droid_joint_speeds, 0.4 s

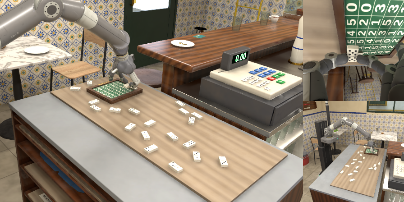R joints -1 54 14 70 -13 41 -107, 827 160 72, 33 21 -92, -28 95 11, 17, tips 0 -24 158, 30 106 170, 0 17 161, -30 106 171. Torso joints 827. Base. Camera 80 -1200 738, 49 75 -44, 85 -52 7

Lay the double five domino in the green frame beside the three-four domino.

[-0.02, 0.05, -0.01, -0.01, -0.01, -0.04, 0.01, 0.98, 0.000, 0.000, 0.000, 0.000, 0.011, -0.006, 0.000, 0.000, 0.000, 0.000, 0.006, -0.004, 0.000, 0.000, 0.000, 0.000]
